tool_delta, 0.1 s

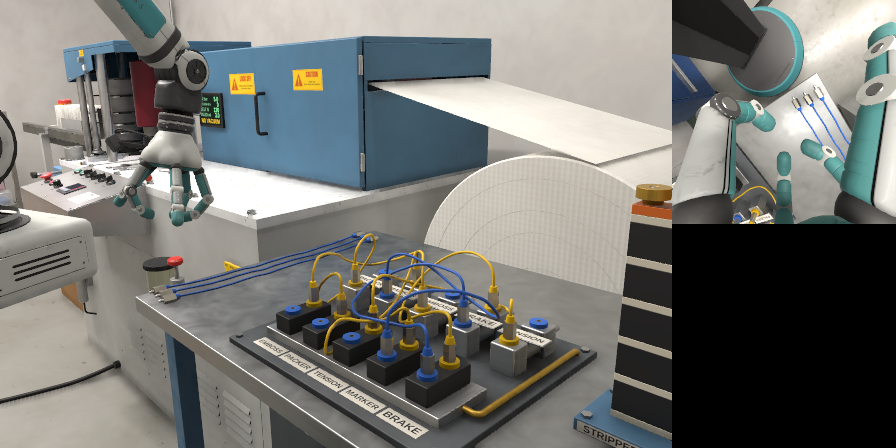R -300 234 946, -17 97 -17, 72 24 65, 41, tips 0 -29 132, 112 -37 129, 17 23 133, -17 23 133, -113 -36 129. Base. Camera 1189, -1 26 97, 100 3 0

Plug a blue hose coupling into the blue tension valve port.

R514512547501502500501t500500500i499500501m500500500r500500500l500500500 B500500500
